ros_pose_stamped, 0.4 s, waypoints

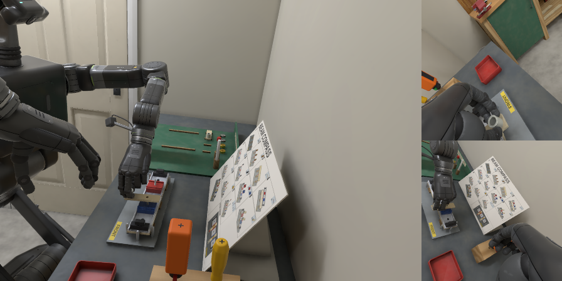R 518 -351 312, 0 0 -100, 64 77 0, 64, tips 14 7 124, 21 86 126, 4 87 125, -13 87 122, -27 89 109. L 474 -73 94, 3 -2 -100, -21 98 -2, 11, tips 15 -33 124, 23 -61 125, 6 -58 125, -10 -43 56, -22 -42 51. Base. Camera 846 -651 593, -23 87 -43, 94 31 11
right_pose: {position: {x: 0.5183, y: -0.3514, z: 0.3120}, orientation: {x: 0.338, y: 0.941, z: 0.001, w: 0.001}}
right_gripper: {position: 0.0643}
right_thumb: {thumb_x: 0.0144, thumb_y: 0.0071, thumb_z: 0.1244}
right_index: {index_x: 0.0209, index_y: 0.0861, index_z: 0.1259}
right_middle: {middle_x: 0.0038, middle_y: 0.0866, middle_z: 0.1255}
right_ring: {ring_x: -0.0128, ring_y: 0.0871, ring_z: 0.1215}
right_little: {little_x: -0.0271, little_y: 0.0890, little_z: 0.1089}
left_pose: {position: {x: 0.4736, y: -0.0734, z: 0.0938}, orientation: {x: -0.105, y: 0.994, z: -0.009, w: 0.013}}
left_gripper: {position: 0.0114}
left_thumb: {thumb_x: 0.0152, thumb_y: -0.0330, thumb_z: 0.1241}
left_index: {index_x: 0.0234, index_y: -0.0609, index_z: 0.1253}
left_middle: {middle_x: 0.0056, middle_y: -0.0578, middle_z: 0.1248}
left_ring: {ring_x: -0.0100, ring_y: -0.0426, ring_z: 0.0561}
left_little: {little_x: -0.0217, little_y: -0.0416, little_z: 0.0509}
base: {forward: 0.0000, left: 0.0000, turn_left: 0.000}

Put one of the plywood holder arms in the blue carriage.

right_pose: {position: {x: 0.5189, y: -0.3512, z: 0.3118}, orientation: {x: 0.338, y: 0.941, z: 0.000, w: 0.001}}
right_gripper: {position: 0.0649}
right_thumb: {thumb_x: 0.0148, thumb_y: 0.0072, thumb_z: 0.1245}
right_index: {index_x: 0.0206, index_y: 0.0866, index_z: 0.1258}
right_middle: {middle_x: 0.0039, middle_y: 0.0870, middle_z: 0.1254}
right_ring: {ring_x: -0.0128, ring_y: 0.0872, ring_z: 0.1215}
right_little: {little_x: -0.0275, little_y: 0.0890, little_z: 0.1090}
left_pose: {position: {x: 0.4749, y: -0.0709, z: 0.0918}, orientation: {x: -0.109, y: 0.994, z: -0.006, w: 0.013}}
left_gripper: {position: 0.0000}
left_thumb: {thumb_x: 0.0156, thumb_y: -0.0453, thumb_z: 0.1206}
left_index: {index_x: 0.0221, index_y: -0.0535, index_z: 0.1230}
left_middle: {middle_x: 0.0058, middle_y: -0.0520, middle_z: 0.1217}
left_ring: {ring_x: -0.0101, ring_y: -0.0429, ring_z: 0.0560}
left_little: {little_x: -0.0214, little_y: -0.0415, little_z: 0.0509}
base: {forward: 0.0003, left: 0.0000, turn_left: 0.000}
